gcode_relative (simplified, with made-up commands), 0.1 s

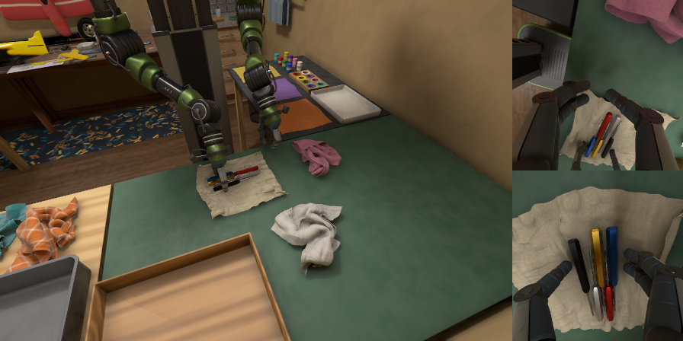R 411 -18 19, 0 0 -100, -100 -2 0, 75, tips 0 -47 146, 12 45 146, -12 45 147. L 337 192 63, 0 0 -100, 97 24 0, 22, tips 0 20 145, 12 -19 147, -12 -19 146. Base. Camera 986 -65 600, -68 21 -70, 32 95 -4

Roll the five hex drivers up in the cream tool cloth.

T1 G91 G1 X0.0 Y0.0 Z0.0 A0.0 B0.0 C0.0 S54.5
T1 M100 (thumb) 0.0 3.4 0.0
T1 M100 (index) 0.0 -3.2 0.0
T1 M100 (middle) 0.0 -2.9 0.0
T2 G91 G1 X0.0 Y0.0 Z0.0 A0.0 B0.0 C0.0 S22.5
